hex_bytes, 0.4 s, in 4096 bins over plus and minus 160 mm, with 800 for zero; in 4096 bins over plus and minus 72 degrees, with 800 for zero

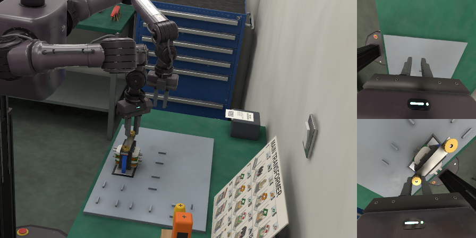R -62 861 1537, 0 100 0, -78 0 -63, 23. L 27 828 1717, 0 100 0, 99 0 -11, 24. Base. Camera 975, 5 46 89, 99 -12 0

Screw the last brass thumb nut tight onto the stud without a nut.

8017FE7FB801801CEFFFF800800800800800800C7F800800800
